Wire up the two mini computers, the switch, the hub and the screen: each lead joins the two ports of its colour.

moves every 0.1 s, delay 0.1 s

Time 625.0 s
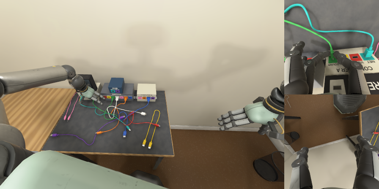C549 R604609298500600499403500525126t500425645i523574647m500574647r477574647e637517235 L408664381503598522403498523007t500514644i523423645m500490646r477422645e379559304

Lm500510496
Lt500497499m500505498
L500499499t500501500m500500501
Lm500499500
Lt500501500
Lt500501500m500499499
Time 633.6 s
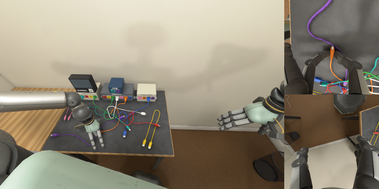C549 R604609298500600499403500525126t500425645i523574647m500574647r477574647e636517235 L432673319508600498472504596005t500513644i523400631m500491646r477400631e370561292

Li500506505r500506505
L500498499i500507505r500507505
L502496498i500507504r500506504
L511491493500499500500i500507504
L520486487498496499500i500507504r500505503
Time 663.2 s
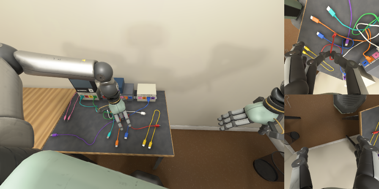C549 R604609298500600499403500525126t500425645i523574647m500574647r477574647e636517235 L472641329509600498455506589000t500505645i523422645m500493647r477421645e397545320

L518500482493470494500
L516500483493470493500
L516501483494469492500
L515502483495470492500
L516504482496470491500
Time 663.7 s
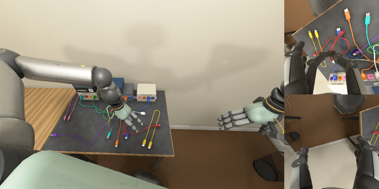C549 R604609298500600499403500525126t500425645i523574647m500574647r477574647e636517235 L483641320523597495415523548000t500505645i523422645m500493647r477421645e396549320

L517504480497470491500e495512497
L517504480498473492500e501509500
L516506483499478493500e504511504
L510512495499487495500e501512502
L504518508500495496500
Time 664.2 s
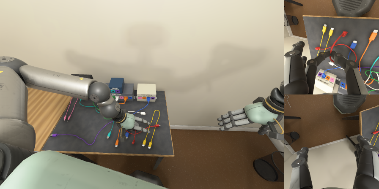C549 R604609298500600499403500525126t500425645i523574647m500574647r477574647e636517235 L492644311537593506407537503000t500505645i523422645m500493647r477421645e395555319

L501523516500497496500
L499526520500497496500
L499526521501497496500
L499526521501497495500
L499526521501497496500
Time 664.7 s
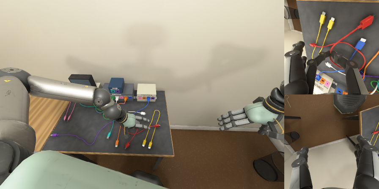C549 R604609298500600499403500525126t500425645i523574647m500574647r477574647e636517235 L493658321543590508410544497000t500505645i523422645m500493647r477421645e392564317

L499525520501498497500
L500523517
L500520514e509507505
L500511507
L500503502
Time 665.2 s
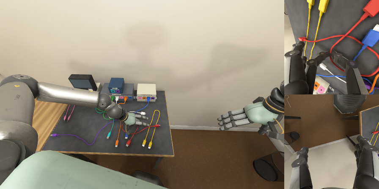C549 R604609298500600499403500525126t500425645i523574647m500574647r477574647e636517235 L493671331546588510412547495000t500505645i523422645m500493647r477421645e393570316

L499499499
hold
hold
hold
hold
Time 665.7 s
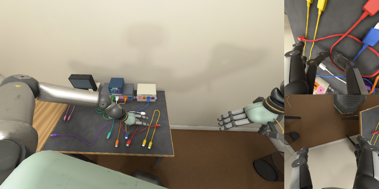C549 R604609298500600499403500525126t500425645i523574647m500574647r477574647e636517235 L493671331546588510412547495000t500505645i523422645m500493647r477421645e393571316

hold
hold
L505486498500499500500
L511472496
L516465494500499500500
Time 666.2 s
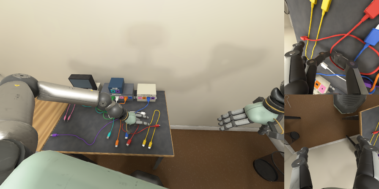C549 R604609298500600499403500525126t500425645i523574647m500574647r477574647e636517235 L495667331546588510412547494000t500505645i523422645m500493647r477421645e393570317

L520464492
L524465489500499500500e519484515
L527467486
L530472485500499500500
L533475483
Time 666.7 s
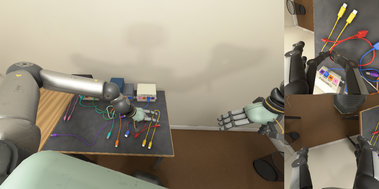C549 R604609298500600499403500525126t500425645i523574647m500574647r477574647e636517235 L507649325546588511412547493000t500505645i523422645m500493647r477421645e401562323

L534483481500499500500e542490519
L536491479500498500500
L538497479
L538501480
L534502481500499500500
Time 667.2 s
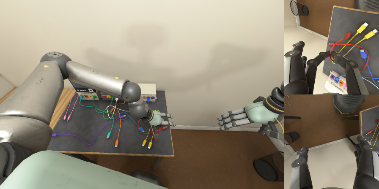C549 R604609298500600499403500525126t500425645i523574647m500574647r477574647e636517235 L527642315546588512412547491000t500505645i523422645m500493647r477421645e424558333

L527503485e539501504
L517510496
L507518507
L501524515500499500500
L501526518
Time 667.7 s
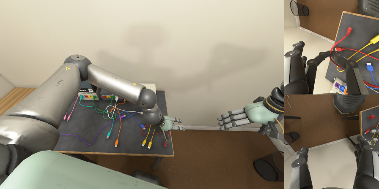C549 R604609298500600499403500525126t500425645i523574647m500574647r477574647e636517235 L538649313546588512412547490000t500505645i523422645m500493647r477421645e440562335

L501527520500498500500
L501526521
L501525520501499499500e497511498
L500525520e499512497
L499522518e499512497
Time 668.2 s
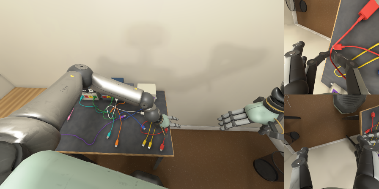C549 R604609298500600499403500525126t500425645i523574647m500574647r477574647e636517234 L539664324545588514412547487000t500505645i523422645m500493647r477421645e439571334

L498519515
L498511508
L499503502
hold
hold
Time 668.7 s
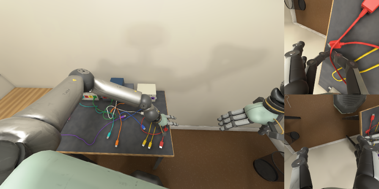C549 R604609298500600499403500525126t500425645i523574647m500574647r477574647e636517234 L539671330545588514413547487000t500505645i523422645m500493647r477421645e438576333

hold
hold
hold
hold
L500499499t500491496i500499499m500515493r500500499
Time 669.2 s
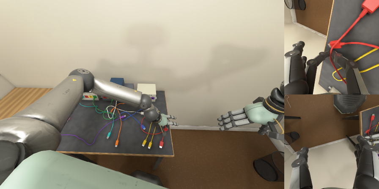C549 R604609298500600499403500525126t500425645i523574647m500574647r477574647e636517235 L540671330545588514413547487000t500505645i523422645m500493647r477421645e438575333

L501498499t500499498i500492495m500506496r500492496
L501498500t500511500i500483490m500493499r500483490
L501498500t500517500i500482489m500486500r500482488
L500498500t500517500i500486491m500485500r500484488
L499496500t500511500i500490492m500490500
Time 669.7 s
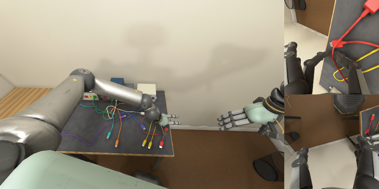C549 R604609298500600499403500525126t500425645i523574647m500574647r477574647e636517235 L541670330545588514413547487013t500515645i523406636m500485647r477405636e439575333

L497487499500505501500i500493494
L496479499500513502500
L498477500500527504500
L500479501501540505500e511470505
L500482500502546506500e523467505
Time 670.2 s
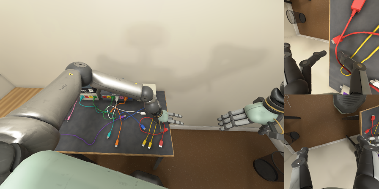C549 R604609298500600499403500525126t500425645i523574647m500574647r477574647e636517235 L540662330544590501411543515027t500523645i523398629m500478646r477398629e439569334

L500485498502546506500e531469503
L499487495503547506500
L499490492504547505500
L498495489505547504500
L497498488506546502500
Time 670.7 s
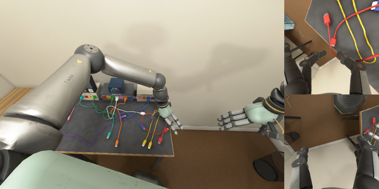C549 R604609298500600499403500525126t500425645i523574647m500574647r477574647e636517234 L539656327523594476453533582027t500523645i523397629m500478646r477398629e454552335

L497501488506547501500e541479489
L497503489506546501500
L497503489507547500500
L497504489506546498500e530489487
L496504488505546497500e522495490
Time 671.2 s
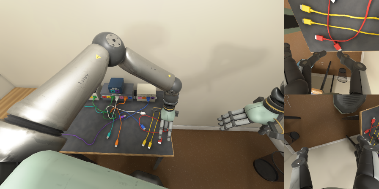C549 R604609298500600499403500525126t500425645i523574647m500574647r477574647e636517235 L537658320500597477535522591027t500523645i523397629m500478646r477398629e474541329

L496505487505546497500e516500493
L496505487505547496500e509505497
L496505487503547495500e505507499
L495506487502547495500e505503498
L495506486501546494500e501503500
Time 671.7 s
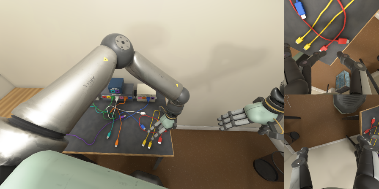C549 R604609298500600499403500525126t500425645i523574647m500574647r477574647e636517235 L536661314493599489595510530027t500523645i523397629m500478646r477398629e481541326

L495507486500546494500e501504500
L495510485499544495500e503502499
L494515484499531496500e501512501
L494518484499519498500e501519502
L496512490500509499500e500514502
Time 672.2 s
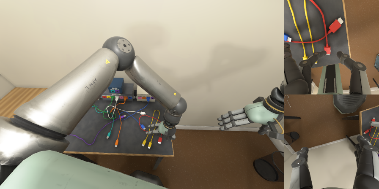C549 R604609298500600499403500525126t500425645i523574647m500574647r477574647e636517235 L533667306496600492591501459027t500523645i523397629m500478646r477398629e482543326

L498503497e501505500
hold
hold
L494499506500499500500
L490500511500498500500
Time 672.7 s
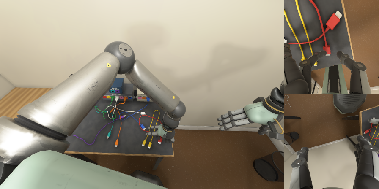C549 R604609298500600499403500525126t500425645i523574647m500574647r477574647e636517235 L533669305496600493589500454027t500523645i523397629m500478646r477398629e482547327

L492502509
L496505503
L499507499
L499507499
L499505499
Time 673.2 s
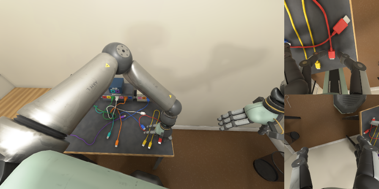C549 R604609298500600499403500525126t500425645i523574647m500574647r477574647e636517235 L530672308496600492590500456027t500523645i523397629m500478646r477398629e480548328

hold
hold
L499503500t500499500m500501500
L499506501t500496500m500504500
hold
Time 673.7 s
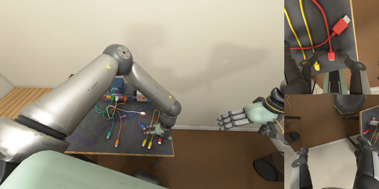C549 R604609298500600499403500525126t500425645i523574647m500574647r477574647e636517235 L531673308496600492590500456026t500522644i523397629m500478646r477398629e480549328

L498506502
L498506503t500497501m500504501
L498505503t500497501
L498504503t500496500m500504500
L498500503t500495500m500505500
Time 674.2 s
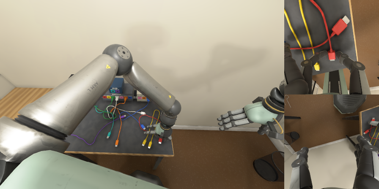C549 R604609299500600499403500525126t500425645i523574647m500574647r477574647e636517236 L531673309497600492590499455021t500520645i523397629m500482647r477398629e480549329

L498486504500498501500m500505500
L498471506500495500500t500497499i500501501m500506498
L495461519500485500500t500491496i500504503m500517492r500505504
L491459534500474500500t500484492i500506505m500527486r500506505
L484464543499468500500t500482492i500506505m500527486r500506505
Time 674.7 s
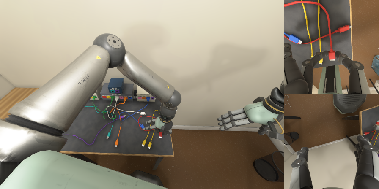C549 R604609298500600499403500525126t500425645i523574647m500574647r477574647e635517235 L529661316497600492596500471015t500518645i523400631m500485646r477400631e475542329

L475470545499464500500t500482492i500506505m500527487r500506505
L464477537499461500500i500506505r500506505e452490507
L454480530500459499500i500507505r500507505
L450483525500458499500i500507504r500507504
L448484523500456499500i500507504r500504503
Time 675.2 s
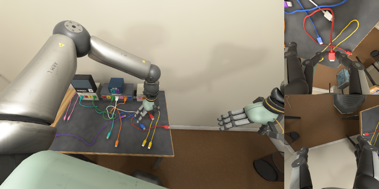C549 R604609298500600499403500525126t500425645i523574647m500574647r477574647e636517234 L512647336504600491591500542014t500517644i523409638m500485646r477409639e448535333

L447489518499456500500i500507504r500505503
L446493514499455500500i500507504r500505503
L447496509499456499500i500507504r500502501e446506485
L445498506500455499500i500506503r500502501e445505480
L445499505500456500500e450507478
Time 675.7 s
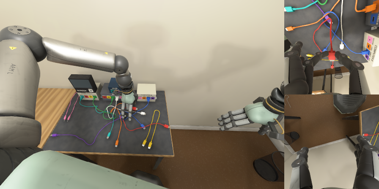C549 R604609298500600499403500525126t500425645i523574647m500574647r477574647e636517234 L483642346511599497528500596014t500517644i523419644m500485646r477415642e415537328

L445499505499456500500e452510475
L444501506500455499500e456509472
L443503508500455500500r500502501e459511471
L444504511500456500500e465511472
L444506513500458500500
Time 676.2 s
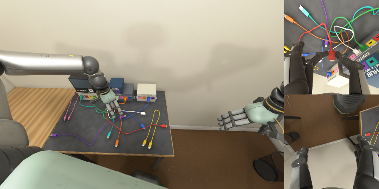C549 R604609298500600499403500525126t500425645i523574647m500574647r477574647e636517235 L453643351510599506446500584014t500517644i523422645m500485646r477417643e388542313

L448512519500460500500e481517482
L455520526500462500500e493518494
L467530534501465500500
L480534539501471501500
L489532535501480501500
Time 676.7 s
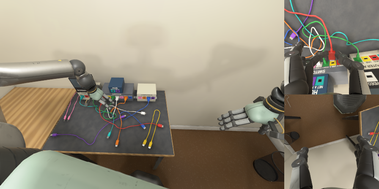C549 R605608298500600499403500525126t500425645i523574647m500574647r477574647e637517235 L429654365504599512404501527014t500517644i523422645m500485646r477418644e380550306

L495525528501490500500
L498513518501497500500
L500502510
L501498504501500500500
hold
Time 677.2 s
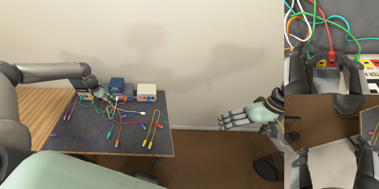C549 R604609298500600499403500525126t500425645i523574647m500574647r477574647e636517234 L427663377502599512401500513014t500517644i523422645m500485646r477418644e388554314

hold
hold
hold
L500499499
hold
L500499502499501499500
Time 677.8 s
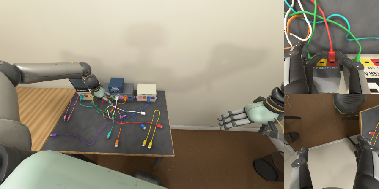C549 R604609298500600499403500525126t500425645i523574647m500574647r477574647e636517234 L427663377502599513401501513014t500517644i523422645m500485646r477418644e388554314

L500500505499502498500
L500500505
L500499505
L500498504
L500499503
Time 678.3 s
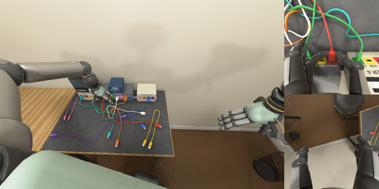C549 R604609298500600499403500525126t500425645i523574647m500574647r477574647e636517234 L427663380504599511401502514014t500517644i523422645m500485646r477418644e390555315

L500499503500500500500
hold
hold
L500500503502500500500t500480491m500530484r500501500
L500500504502499499500t500479490m500532483
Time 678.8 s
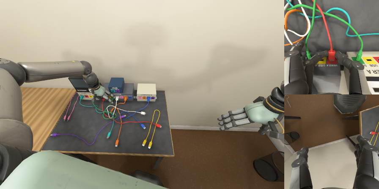C549 R604609298500600499403500525126t500425645i523574647m500574647r477574647e636517235 L427663380504599511401502514014t500517644i523422645m500485646r477418644e391555316

L501499505502499499500m500532482r500502501
L501499505r500503501
L501499503
L500499501
L500499500
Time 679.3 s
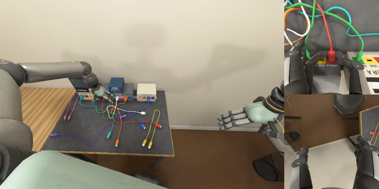C549 R605609298500600499403500525126t500425645i523574647m500574647r477574647e636517235 L427664381505599512401503514014t500516644i523422645m500485646r477422645e390555316

hold
hold
L500498506498501499500t500476488m500537478
L500497510497502499500t500473486m500541474
L501497511t500472485m500541473
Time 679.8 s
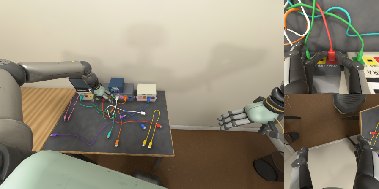C549 R604608298500600499403500525126t500425645i523574647m500574647r477574647e636517235 L427664381505599510401504515014t500516644i523422645m500485646r477421645e391555317

L501498510500500500500m500542472
L501499505
L501499500e499497499
L500499499e498497499
Le500499500
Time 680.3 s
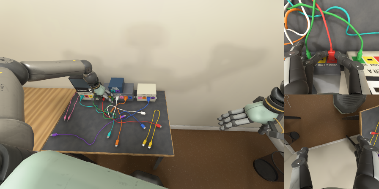C549 R605609299500600499403500525126t500425645i523574647m500574647r477574647e636517235 L427664381505600508401504515013t500516644i523422645m500485646r477421645e392555318

hold
hold
L501499505502499499500t500470483m500544469
L502499510502498498500t500469482m500546467
L502499512m500546466
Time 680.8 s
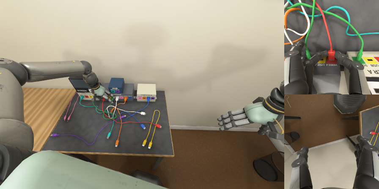C549 R604609298500600499403500525126t500425645i523574647m500574647r477574647e636517235 L427664381506599509401505514013t500516644i523422645m500485646r477421645e392555317

L502499513
L501499508
L501498503
L501499500
L501498500
